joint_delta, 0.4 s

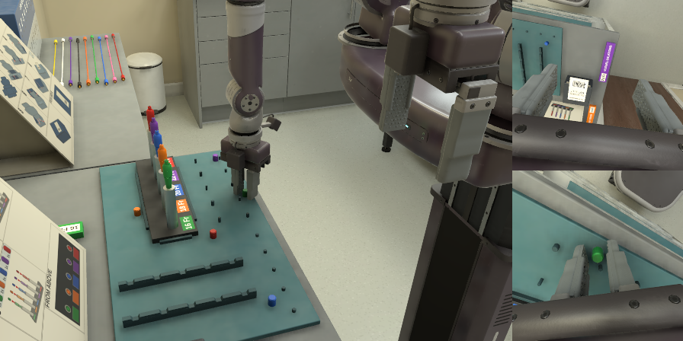R joints 8 26 82 72 -7 1 -40, 303 -222 25, -1 0 -100, -64 76 0, 26. L joints 22 -5 -5 140 0 50 -22, 269 275 406, 0 1 -100, 0 100 1, 94. Torso joints 915. Base. Camera 556 636 644, -26 -80 -54, -95 30 1

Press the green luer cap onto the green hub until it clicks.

R497490482526511504497474 L500500500500500500500500 B500500500
